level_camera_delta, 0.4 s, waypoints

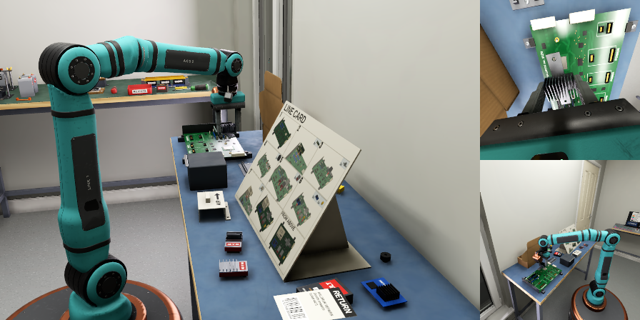R -53 470 1598, -2 100 6, -96 -1 -27, 55. Base. Camera 1422, -1 35 94, 100 2 0

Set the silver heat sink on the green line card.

R500524474502510500490 B500500500
